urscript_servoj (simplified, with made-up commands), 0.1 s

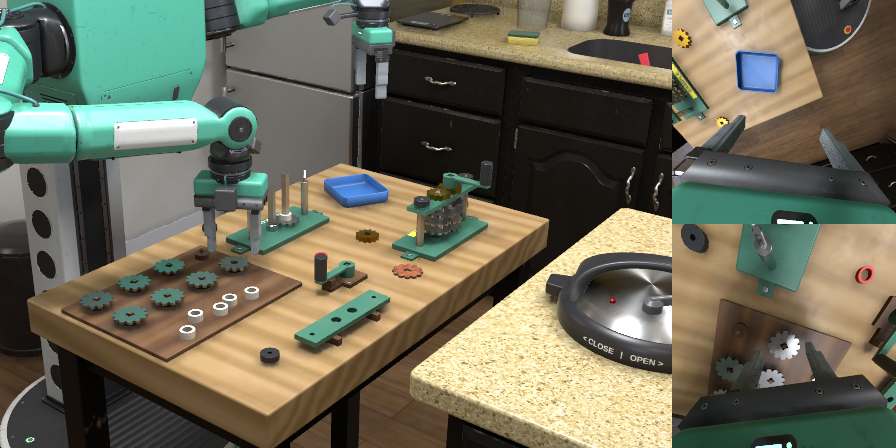R joints 86 44 -94 114 -96 84 -49, 520 -174 54, 1 1 -100, 87 49 1, 61. L joints 107 72 -93 127 -78 96 -69, 436 329 203, 1 -1 -100, -82 58 -2, 110. Torso joints 623. Base. Camera 1488 -1197 699, -55 74 -40, 80 60 1
right: servoj([1.5004, 0.7722, -1.6466, 1.9858, -1.6759, 1.4674, -0.8619])
right: rq_move(114)
left: servoj([1.8637, 1.2531, -1.6226, 2.2217, -1.3690, 1.6788, -1.2055])
left: rq_move(0)
set_torso([0.623])
set_base([0.000, 0.000, 0.0000])

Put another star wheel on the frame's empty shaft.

right: servoj([1.4856, 0.7693, -1.6756, 1.9771, -1.7015, 1.4355, -0.8555])
left: servoj([1.8606, 1.2542, -1.6247, 2.2231, -1.3729, 1.6752, -1.2058])
set_torso([0.624])
set_base([0.000, 0.000, -0.0002])
